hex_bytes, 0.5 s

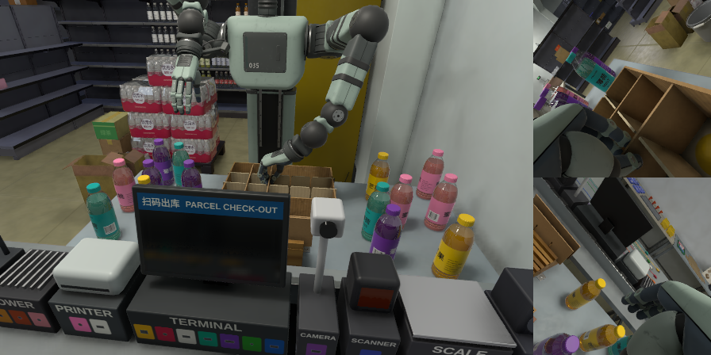R -186 215 753, 0 100 0, -12 0 -99, 81, tips 13 -10 103, 18 89 104, 3 90 105, -11 90 102. L 13 450 776, -12 99 4, 96 13 -24, 0, tips 14 -34 104, 18 -48 106, 2 -46 105, -10 -46 101. Base. Camera 468, 0 49 87, 100 0 0

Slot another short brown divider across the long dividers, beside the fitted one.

8008008008008008000008008008008008008008008008008008008007937D55E28017F577FD1C7F787A8078027B07FD80C7B08037FF7B780D800800800
